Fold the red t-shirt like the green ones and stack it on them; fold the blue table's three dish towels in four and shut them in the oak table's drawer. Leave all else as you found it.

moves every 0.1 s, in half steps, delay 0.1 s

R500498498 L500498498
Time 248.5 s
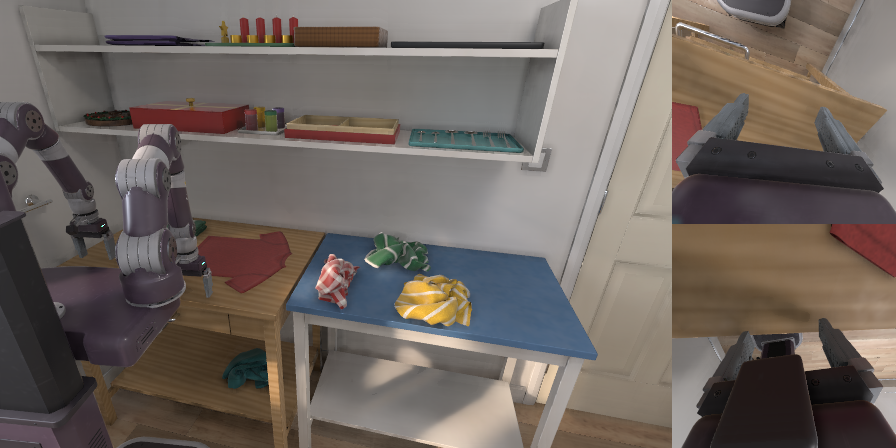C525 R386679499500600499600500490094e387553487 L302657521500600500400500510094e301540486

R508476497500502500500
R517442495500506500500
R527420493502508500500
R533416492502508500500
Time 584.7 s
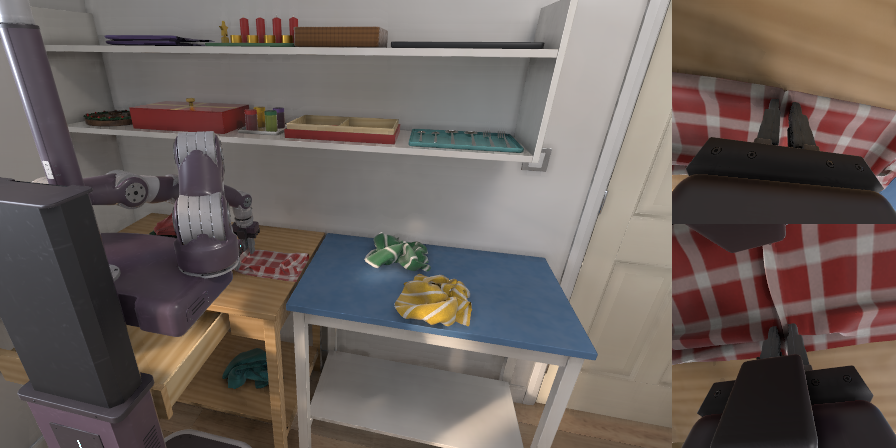C525 R407683545506595531598500480014e413568493 L415682577503599510598499480016e379596518

L499502496500500500497
hold
R501504497500500500495
R501504497500500500495
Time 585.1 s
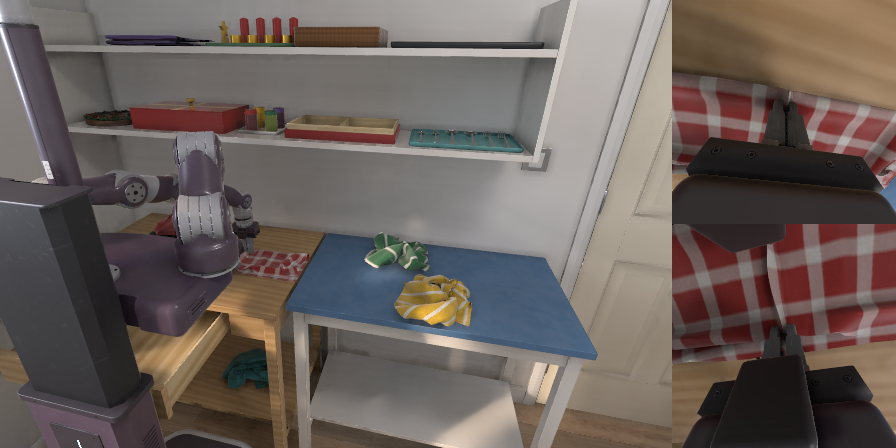C525 R407683545506595531598500480010e413568493 L415682577504599510598499480006e379596518

hold
hold
hold
hold
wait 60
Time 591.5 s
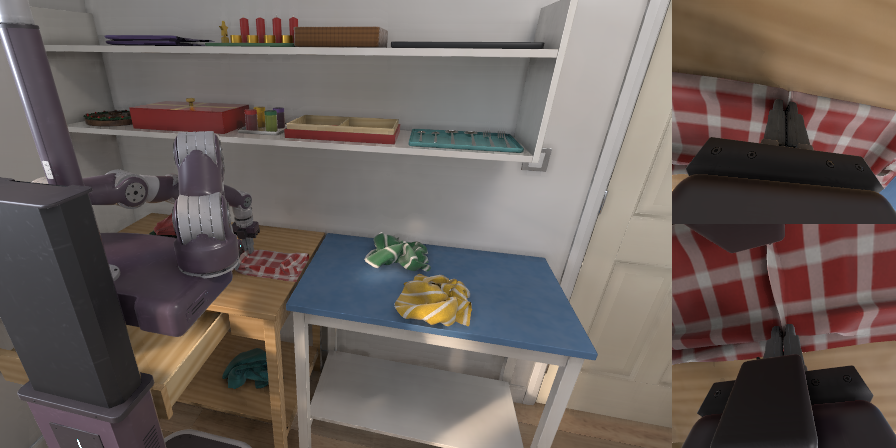C525 R407683546506595531598500480007e413568493 L415682577504599510598499480006e379596518

hold
hold
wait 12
R500488494 L498488494
R499472490 L497472490502500499500
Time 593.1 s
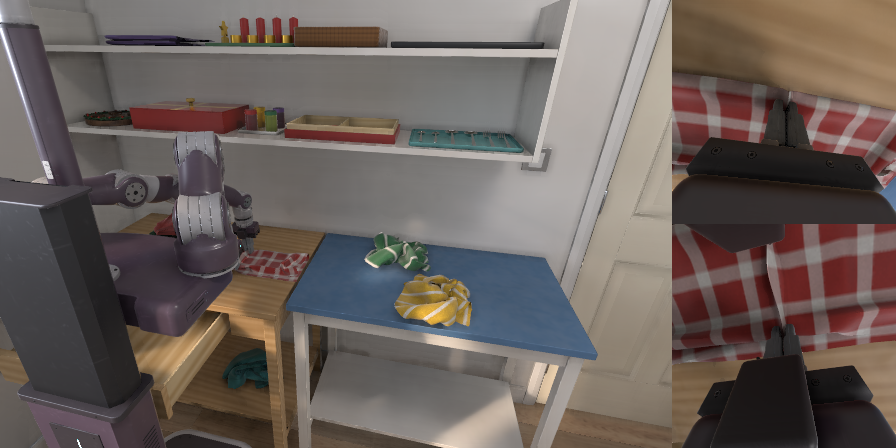C525 R407683545506595530598500480006e413568493 L415682577504599510598499480006e379596518

R496460489503500501500 L498460488504500499500
R495458485 L498456486504500499500
R497458484503500501500 L495456485501500497500
R497460484503500501500 L495456485501500497500
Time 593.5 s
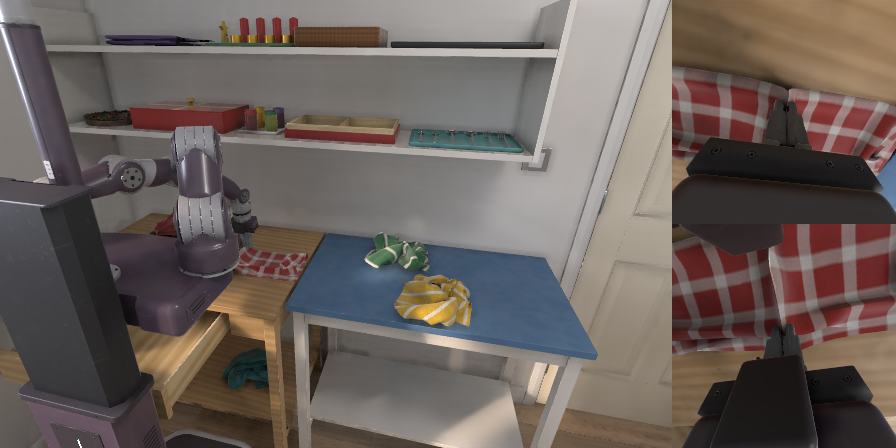C525 R407675543505595532598501480006e413561490 L414674575505599513598498480005e380582519

R495458485503500501500 L495456485504500499500
R495456483504500499500 L496454482504500499500
R495454478506500498500 L496454480504500499500
R497454478506500498500 L495452478504500499500
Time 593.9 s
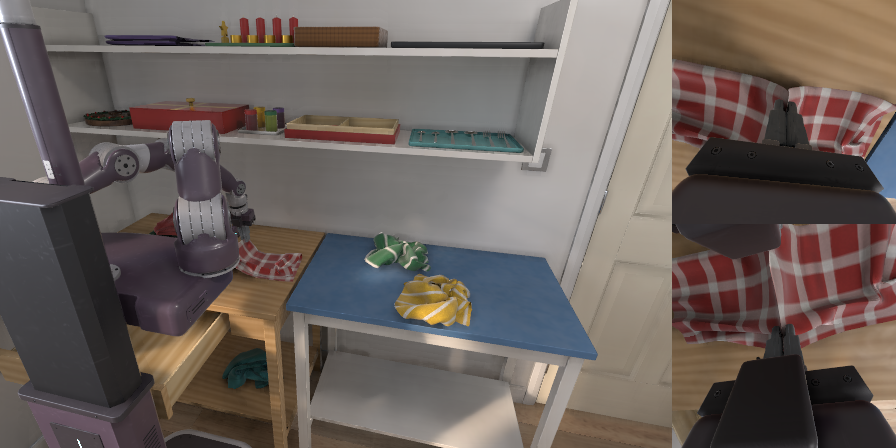C525 R406666540505594535598502480006e413554484 L414665572506599515598497480005e380568517

R495454477504500499500 L495452478504500499500
R495454477504500501500 L495452478506500498500
R495454477504500501500 L495452478506500498500
R494454475504500499500 L495450477504500499500
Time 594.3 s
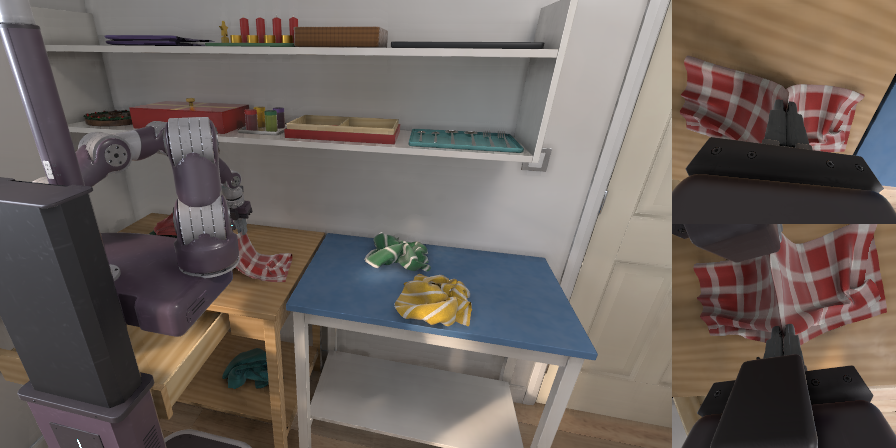C525 R405656535505592539598503480006e414546475 L412655567508598520598496480005e378556513

R494454475506500498500 L495452477504500499500
R493452477 L495452478504500499500
R495452477504500499500 L493452479504500499500
R495454478 L494452481
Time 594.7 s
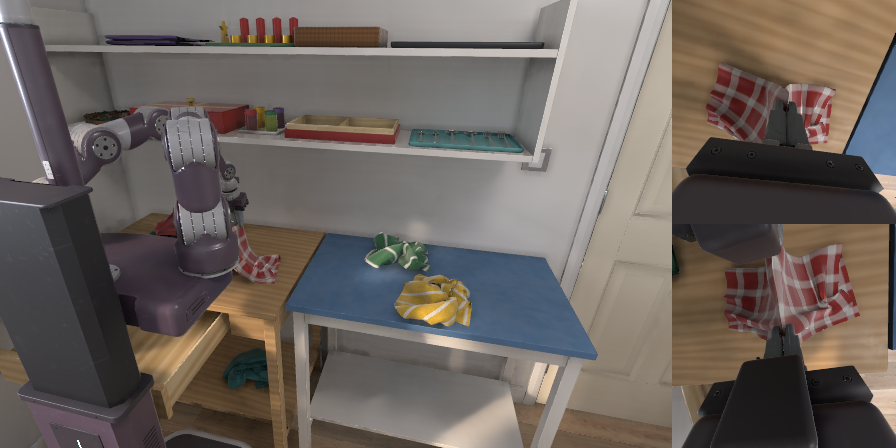C525 R404645531505591542598503481006e415539466 L411644562509597523598496480005e376544508

R493454479502500499500 L496452482502500499500
R493454479502500499500 L496452482504500499500
R495454478502500499500 L494452481
R495454478502500499500 L496452480502500499500
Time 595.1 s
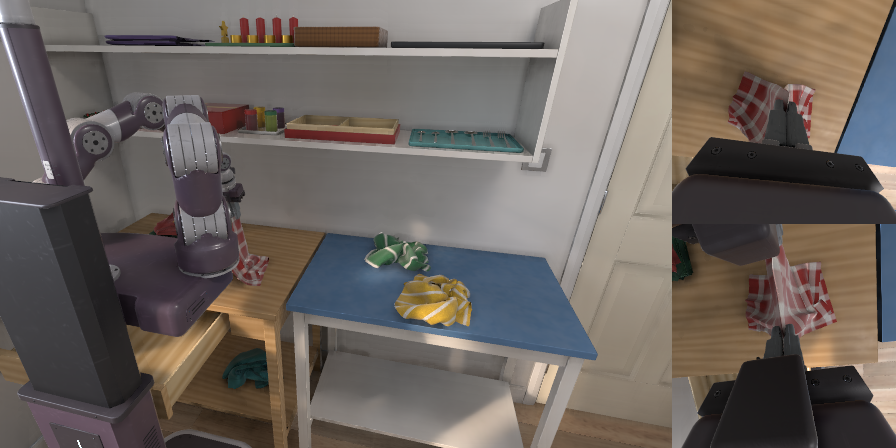C525 R403637527506590544598503481006e417532459 L410636559510596525598495480005e374535502

R495454478502500499500 L496452482502500499500
R493452479504500499500e505482484 L496452482504500499500e491458480
R493454479 L496452482
R495454478502500499500e492436502 L496452482502500499500e494484489
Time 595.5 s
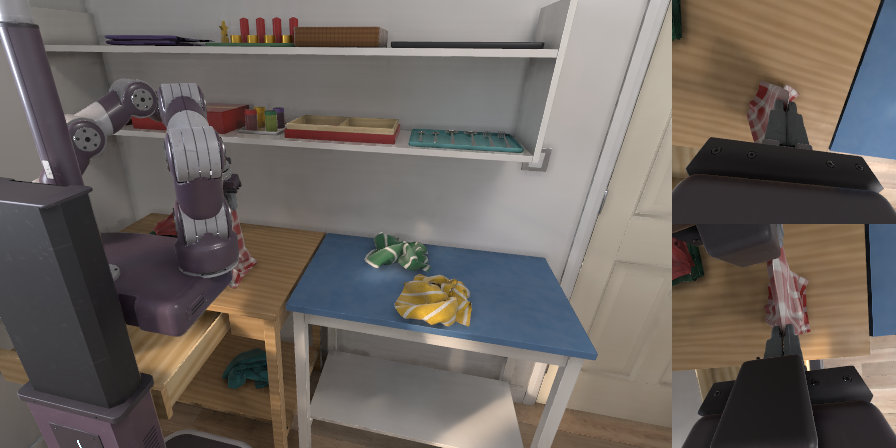C525 R402625523506588547598503481006e419526452 L409624554511596527598495479005e371527497

R493454479502500499500 L495452483504500499500
R494458481502500499500 L495454485
R496472487 L497470490
L501488496
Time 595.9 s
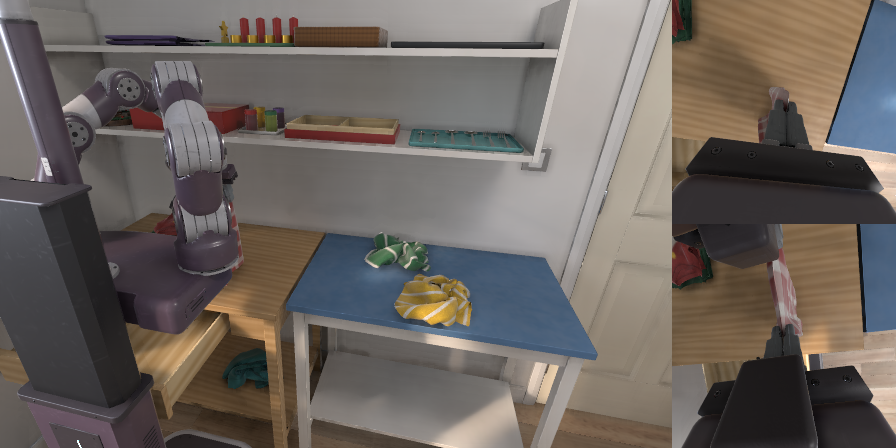C525 R401616519506587548598504481006e419515449 L408615550512595529598494479005e368520491

hold
hold
L501498502
hold
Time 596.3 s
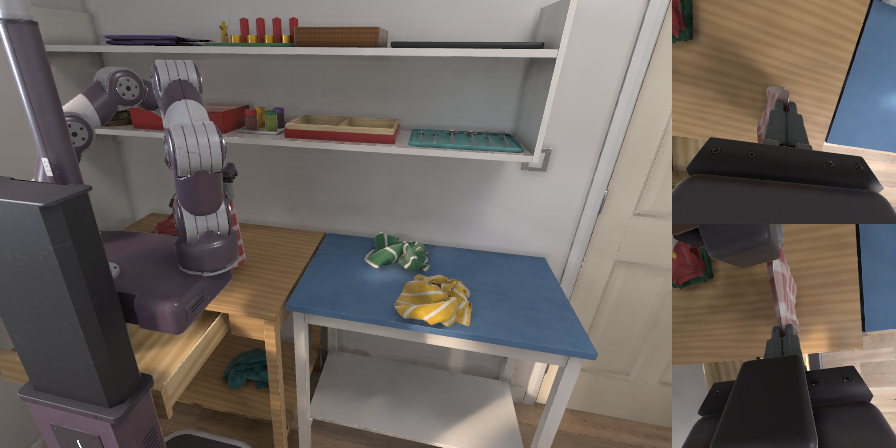C525 R401616519506587548598503481006e419515449 L408615550511595528598495479005e367520490

hold
hold
hold
hold
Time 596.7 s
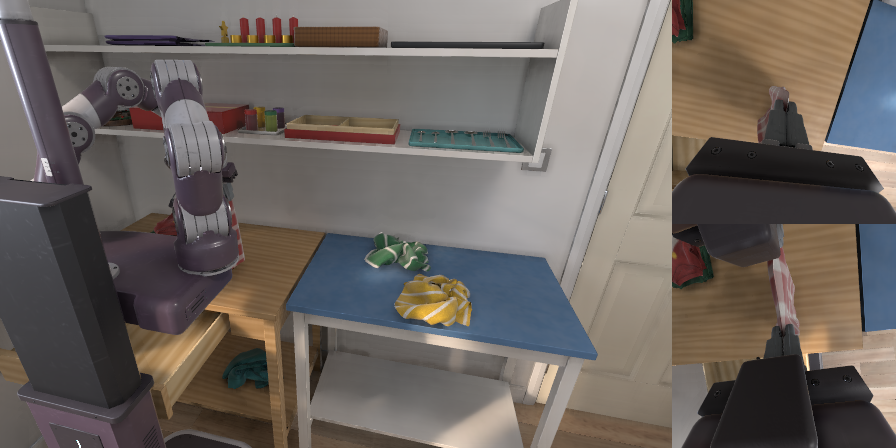C525 R401616519506587548598503481006e419515449 L408615550511595528598495479005e367520490

hold
hold
hold
hold
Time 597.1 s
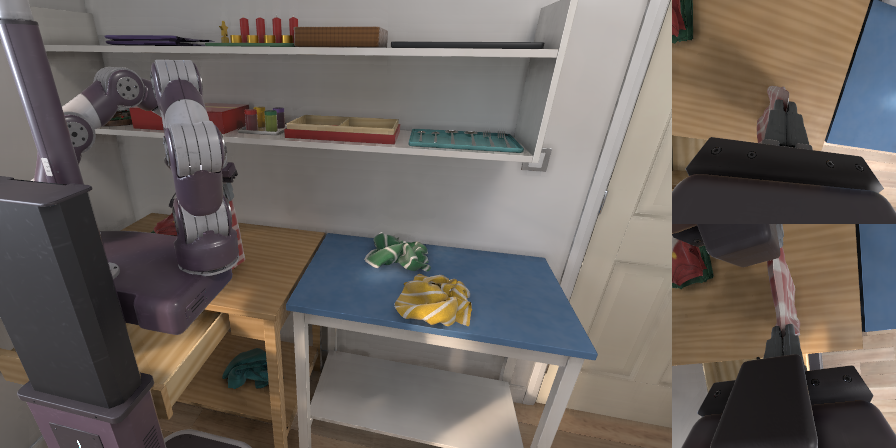C525 R401616519506587548598503481006e419515449 L408615550511595528598495479005e367520490

hold
hold
hold
hold
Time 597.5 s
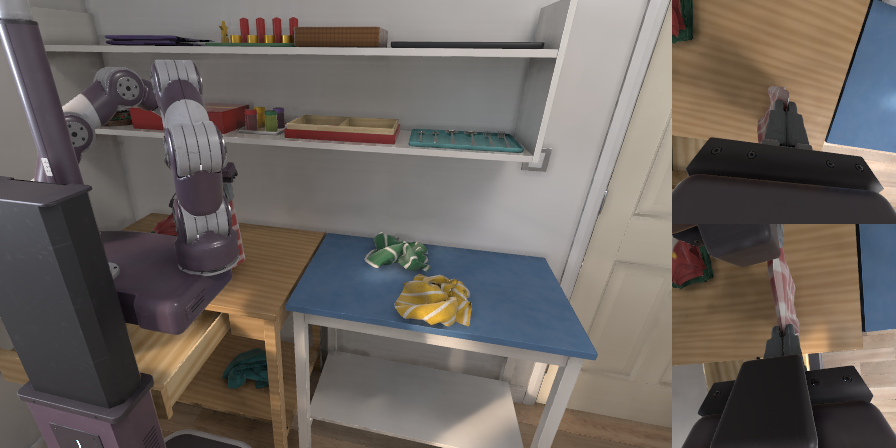C525 R401616519506587548598503481006e419515449 L408615550511595528598495479005e367520490

hold
hold
hold
hold
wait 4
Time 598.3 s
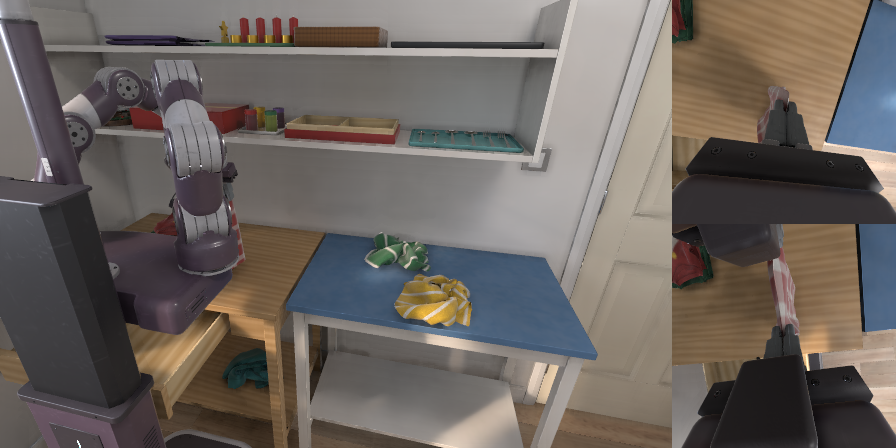C525 R401616519506587548598503481006e419515449 L408615550511595528598495479005e367520490

hold
hold
hold
hold
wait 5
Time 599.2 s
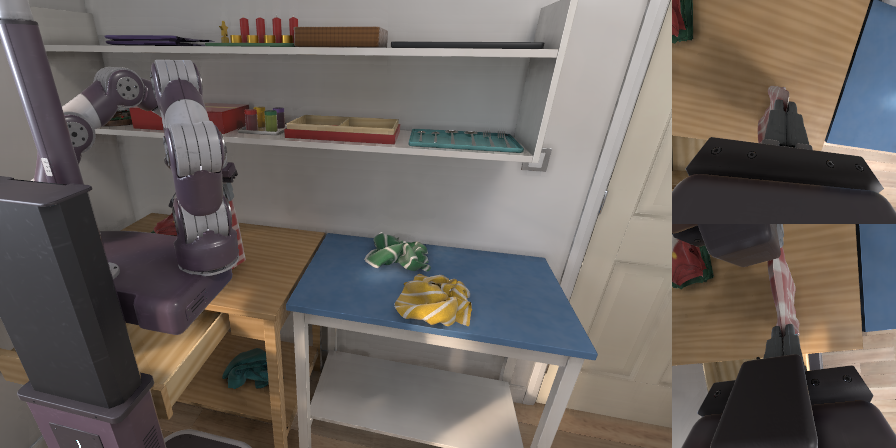C525 R401616519506587548598503481006e419515449 L408615550511595528598495479005e367520490

hold
hold
hold
hold
hold
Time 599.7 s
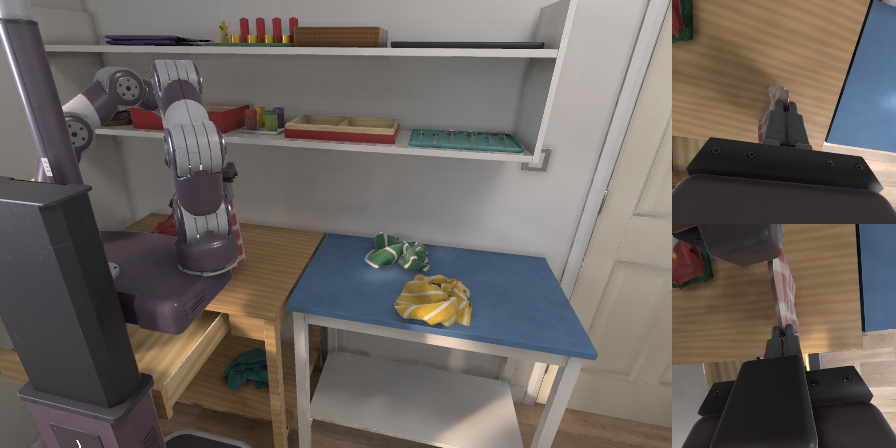C525 R401616519506587548598503481006e419515449 L408615550511595528598495479005e367520490

hold
hold
hold
hold
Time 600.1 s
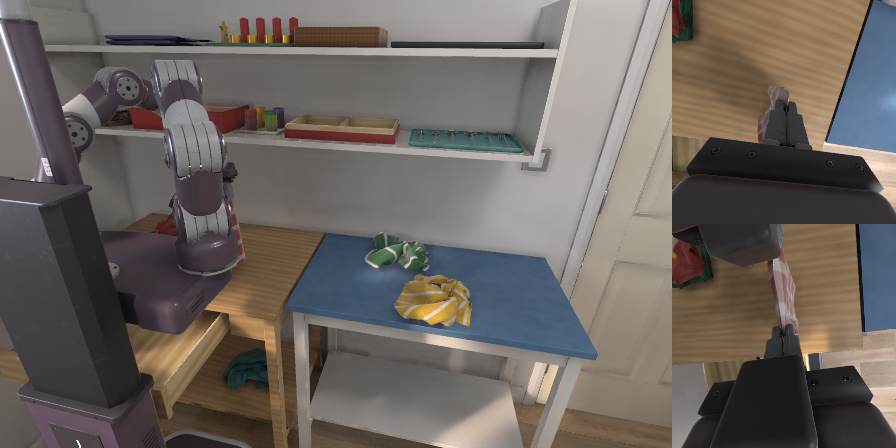C525 R401616519506587548598503481006e419515449 L408615550511595528598495479005e367520490

hold
hold
hold
hold
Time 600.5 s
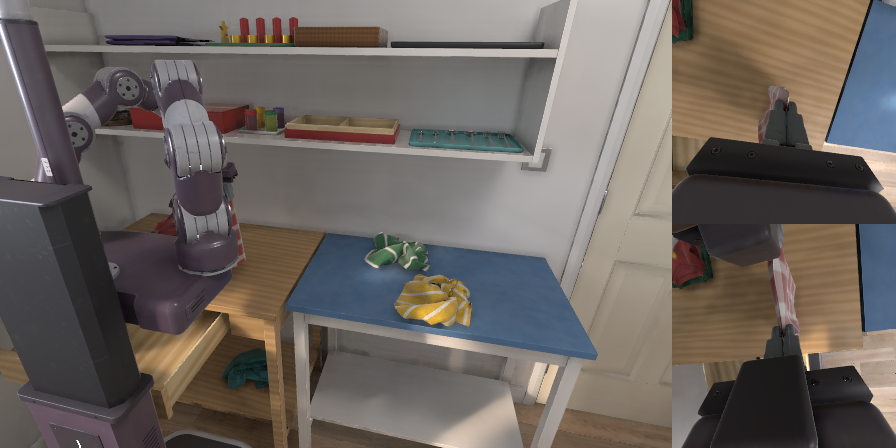C525 R401616519506587548598503481006e419515449 L408615550511595528598495479005e367520490

hold
hold
hold
hold
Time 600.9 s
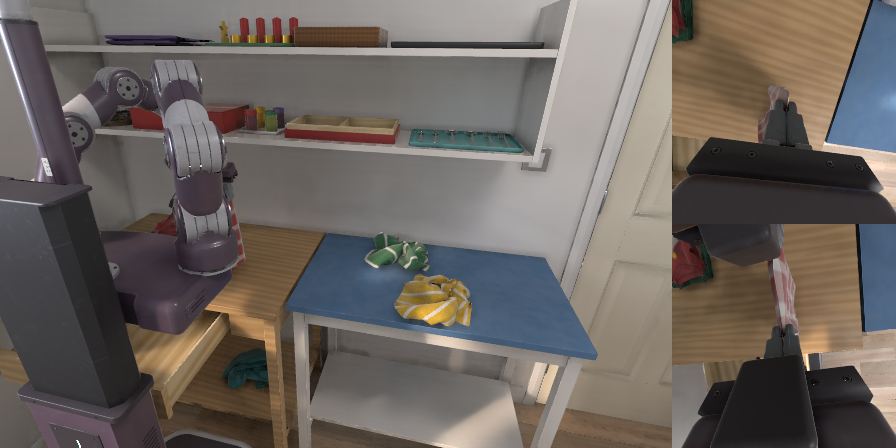C525 R401616519506587548598503481006e419515449 L408615550511595528598495479005e367520490

hold
hold
hold
hold
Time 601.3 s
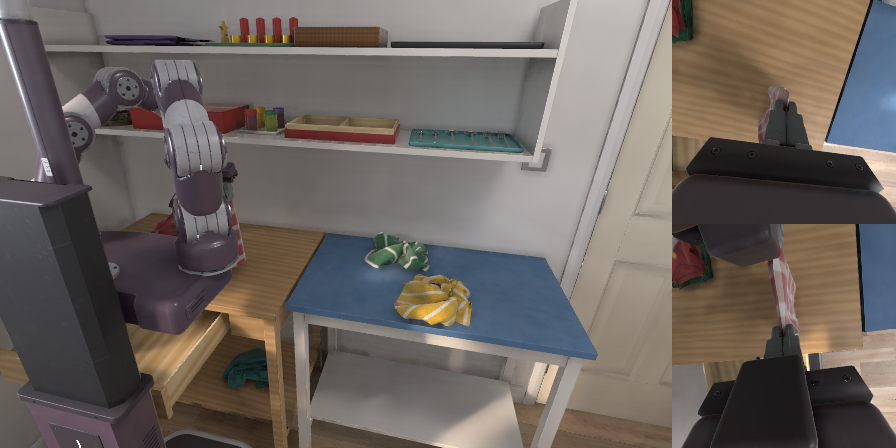C525 R401616519506587548598503481006e419515449 L408615550511595528598495479005e367520490

hold
hold
hold
hold
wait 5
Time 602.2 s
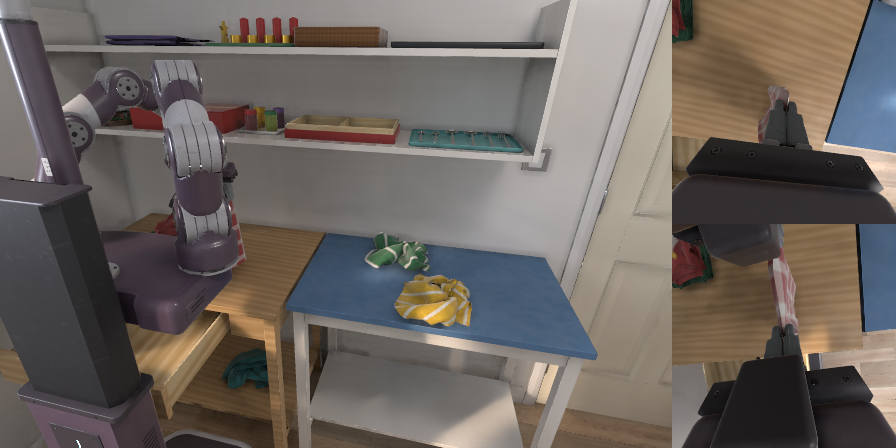C525 R401616519506587548598503481006e419515449 L408615550511595528598495479005e367520490

hold
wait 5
B496503498
B489509494
B481516489
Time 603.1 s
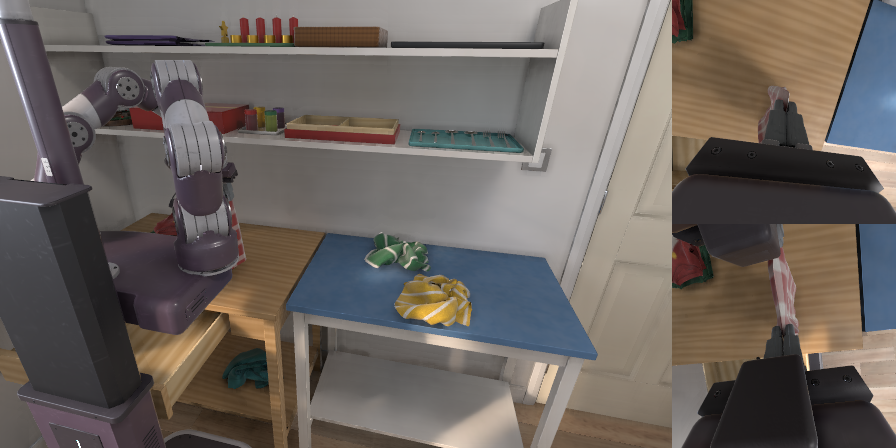C525 R401616519506588548598503481006e419515448 L408615550511595528598495479005e367520490

B473523485
B465529481
B459534477
B455538474
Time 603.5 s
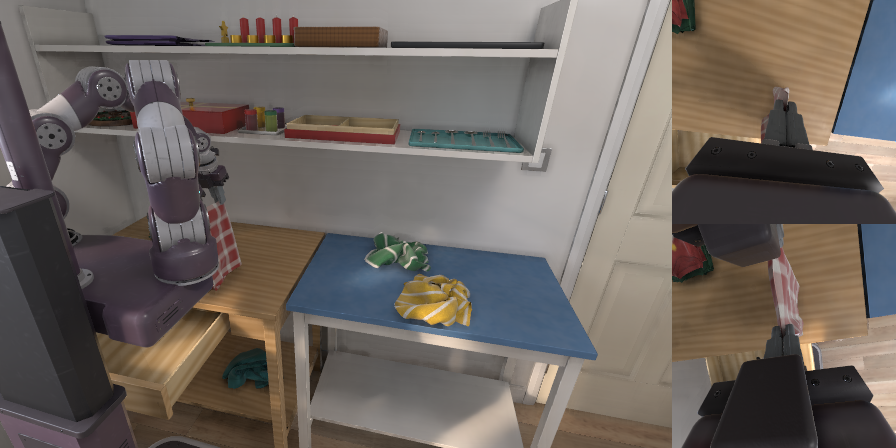C525 R393616509508587548597503477006e408515437 L402615540512595528597495475005e358519481

B451542472
B449543472
R497498497 B449544471
B450543471
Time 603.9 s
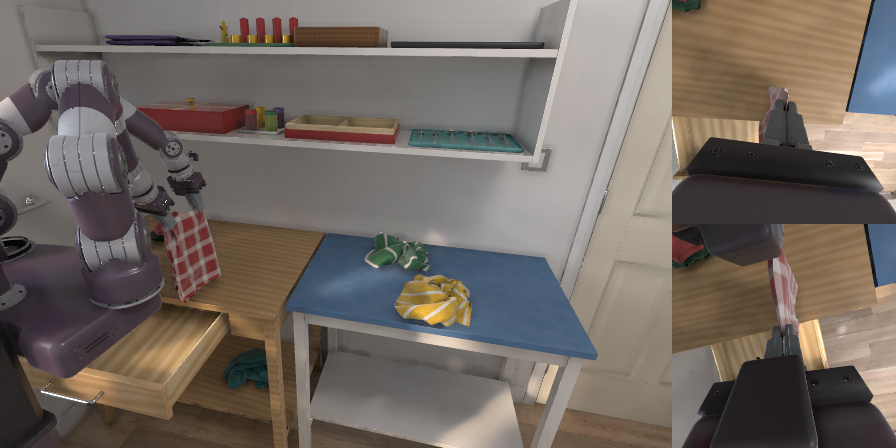C525 R377616492512587547595503469006e387515420 L389615522515595527594495467005e340520468

B452541473
B456537476
B461533478
B467528481
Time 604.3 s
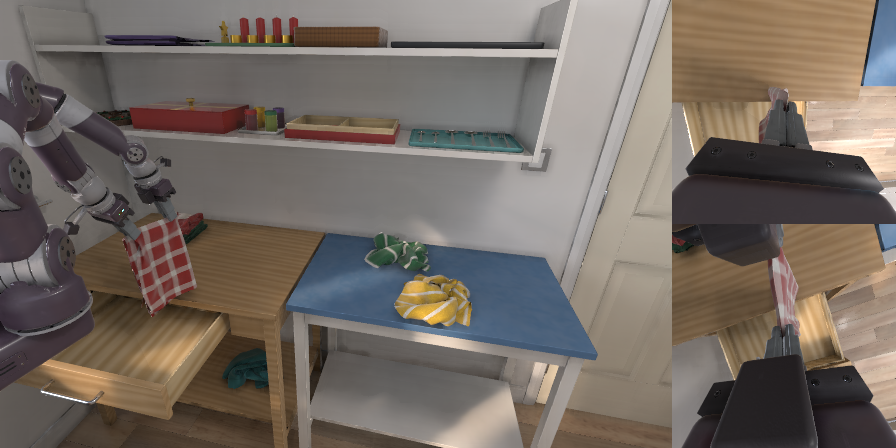C525 R362616478516587546592503462006e364515404 L375615507517595526592495460005e322520455

B474522486
B483514490
B491507495
hold
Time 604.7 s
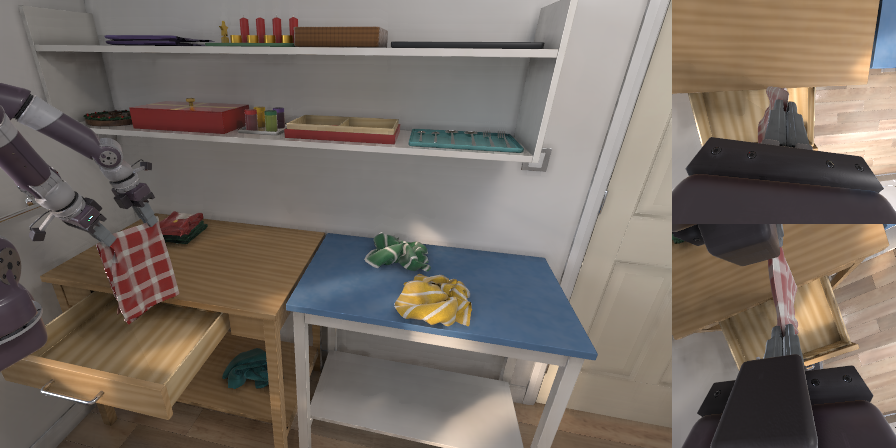C525 R350616468518587545590503457006e350515396 L365614497518595525590494456005e311520449

hold
hold
hold
hold
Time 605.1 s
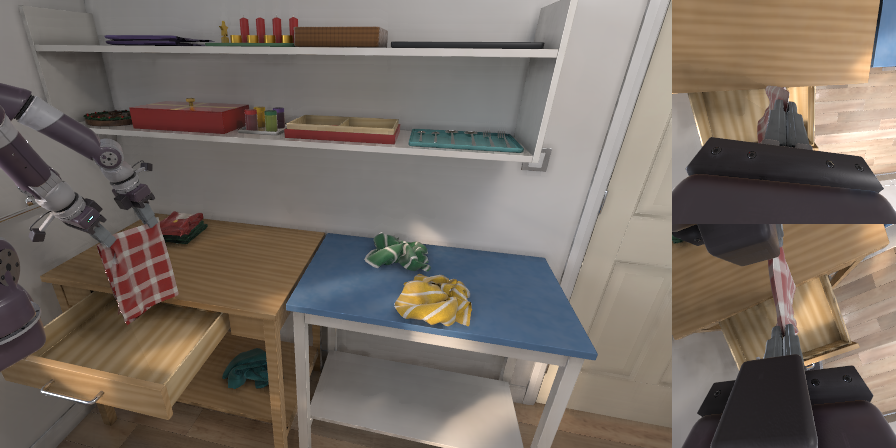C525 R350616468518587545590503457006e350515395 L365615497518595525589495455005e310520449

hold
R499498498 L499498498
hold
hold
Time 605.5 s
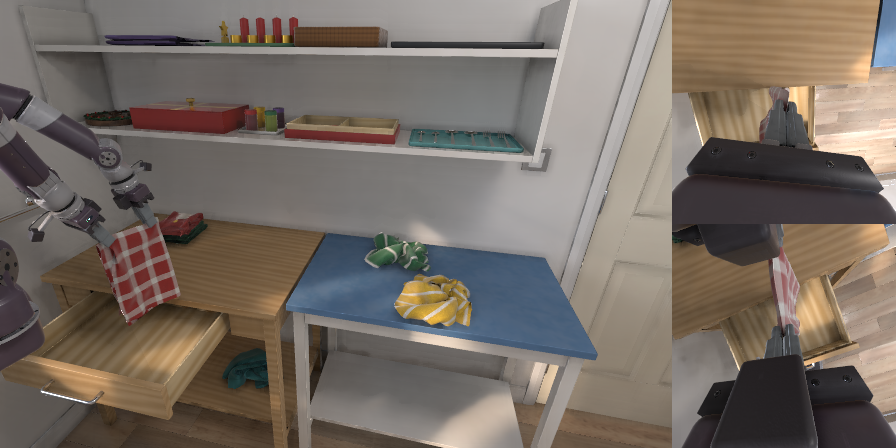C525 R350616468518587545590503457006e350515395 L365615496518595525589495455005e310520449

hold
hold
hold
hold
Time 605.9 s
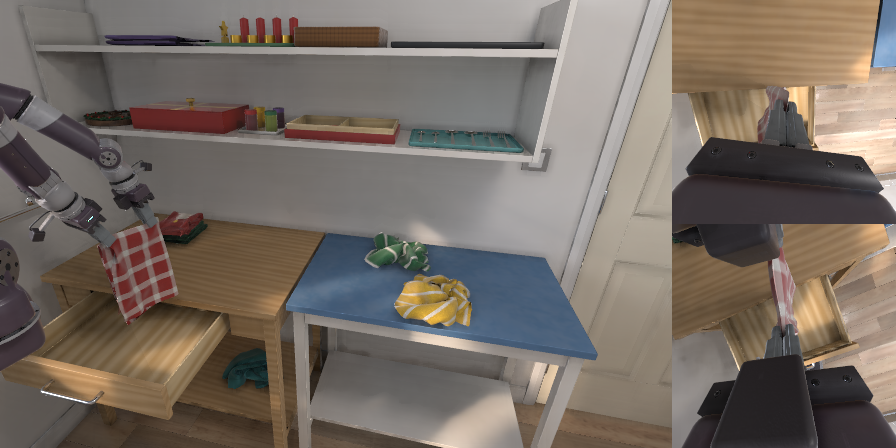C525 R350616468518587545590503457006e350515395 L365615496518595525589495455005e310520449

hold
hold
hold
hold
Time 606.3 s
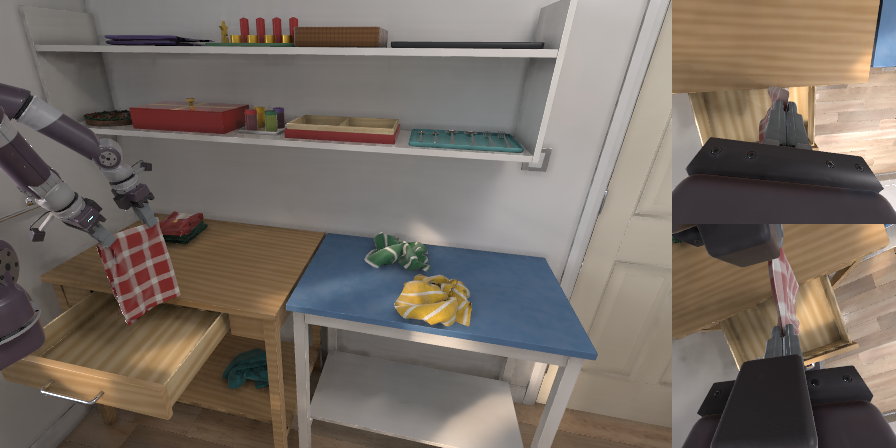C525 R350616468518587545590503457006e350515395 L365615496518595525589495455005e310520449

hold
hold
hold
hold
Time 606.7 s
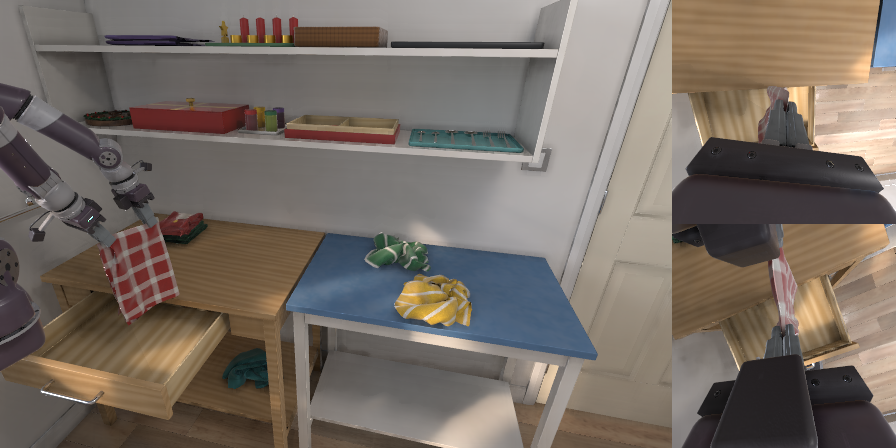C525 R350616468518587545590503457006e350515395 L365615496518595525589495455005e310520449

hold
hold
hold
hold
